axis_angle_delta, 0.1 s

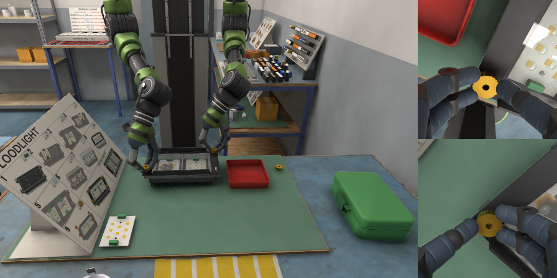R 481 -94 847, 0 0 -100, -80 60 0, 15, tips 0 -17 144, 12 16 146, -12 15 146. L 380 130 847, -1 0 -100, 33 -94 0, 15, tips 0 17 144, 12 -15 146, -12 -16 146. Base. Camera 1183 70 1347, -87 4 -50, 5 100 1

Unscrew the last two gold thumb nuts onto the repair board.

right position: -0.1 0.0 0.6; rotation: -0.01 0.03 -1.00 2.5; gripper: 0.1; thumb: 0.0 0.2 -0.1; index: 0.0 -0.1 0.0; middle: 0.0 -0.2 0.0
left position: 0.0 0.1 0.6; rotation: 0.03 -0.21 -0.98 2.1; gripper: 0.1; thumb: 0.0 -0.2 -0.1; index: 0.0 0.1 0.0; middle: 0.0 0.2 0.0
base: 0.0 0.0 0.0
